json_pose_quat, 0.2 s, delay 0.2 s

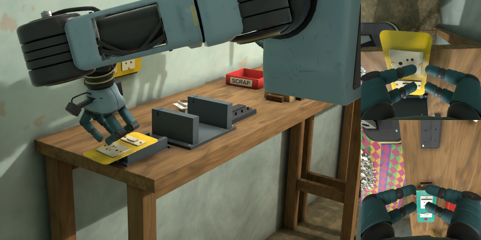R 394 -432 144, 0 0 -100, 100 0 0, 14, tips 19 -15 109, 19 15 109, -19 15 109, -19 -15 110. L 473 129 33, 0 -18 -98, 100 -4 0, 13, tips 19 15 109, 19 -15 109, -19 -15 109, -19 14 109. Base. Camera -313 898 434, 59 -75 -31, -79 -62 0
{"right": {"position": [0.394, -0.432, 0.144], "rotation": [0.001, 0.707, 0.708, -0.001], "gripper": 0.014, "thumb": [0.019, -0.015, 0.109], "index": [0.019, 0.015, 0.109], "middle": [-0.019, 0.015, 0.109], "ring": [-0.019, -0.015, 0.110]}, "left": {"position": [0.473, 0.129, 0.033], "rotation": [0.065, 0.717, 0.691, -0.066], "gripper": 0.013, "thumb": [0.019, 0.015, 0.109], "index": [0.019, -0.015, 0.109], "middle": [-0.019, -0.015, 0.109], "ring": [-0.019, 0.014, 0.109]}, "base": [0.000, 0.000, 0.000]}

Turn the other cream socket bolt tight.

{"right": {"gripper": 0.013, "middle": [-0.019, 0.016, 0.109]}, "left": {"position": [0.490, 0.137, 0.033], "rotation": [0.066, 0.275, 0.958, -0.051], "thumb": [0.019, 0.014, 0.109]}}
